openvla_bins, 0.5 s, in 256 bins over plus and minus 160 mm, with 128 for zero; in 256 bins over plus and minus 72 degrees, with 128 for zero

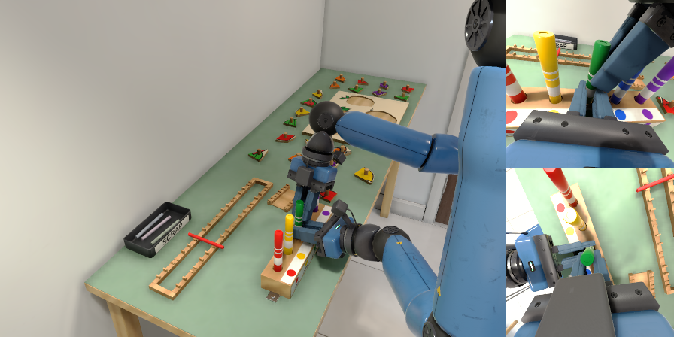R 114 102 944, -20 94 29, -79 -33 53, 17. L 107 142 958, -76 -5 65, 60 -44 67, 17. Base. Camera 707, -1 -84 -54

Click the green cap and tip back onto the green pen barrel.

128 125 126 128 128 128 1 128 128 128 128 128 128 0 128 128 128
